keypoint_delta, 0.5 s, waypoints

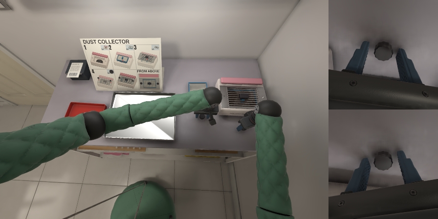R 374 757 236, 0 100 0, -95 0 -31, 48. L 166 758 304, 0 100 0, -100 0 8, 48. Base. Camera 775, -5 91 42, 100 6 0

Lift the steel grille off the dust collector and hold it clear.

R500479500501499499501499500 L499482501501501499501501500 B500500500
